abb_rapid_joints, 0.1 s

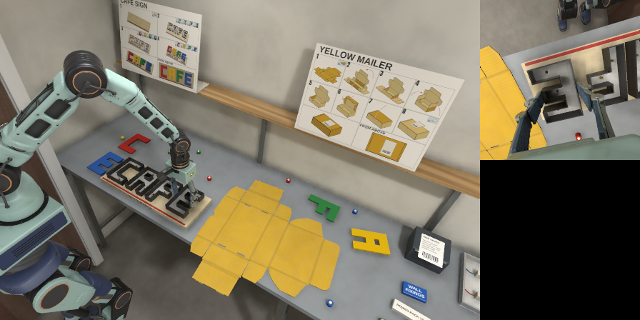R joints 35 45 3 103 -5 32 -29, 443 -266 843, -1 0 -100, 0 100 0, 77. Torso joints 394. Base. Camera -151 -836 1760, 66 36 -66, 52 -85 5
MoveAbsJ [35.4,44.7,3.4,103.3,-4.6,32.5,-29.2], vmax, fine, tool0;
g_MoveTo 77.0;
Set_torso [394.3];
Set_base [0.0,0.0,0.0];

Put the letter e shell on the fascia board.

MoveAbsJ [35.3,45.2,3.3,103.2,-4.7,32.0,-29.1], vmax, fine, tool0;
g_MoveTo 66.2;
Set_base [0.0,0.2,0.0];
